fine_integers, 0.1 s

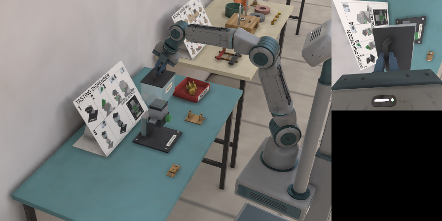R 623 105 1139, 42 7 -90, -90 -10 -43, 11. Base. Camera -285 1510 2092, 43 -70 -57, -85 -53 0
62271,10543,113869,-20695,18470,-3960,1127,0,0,0

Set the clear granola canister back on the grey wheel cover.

62305,10516,113849,-20668,18461,-4005,0,0,0,0
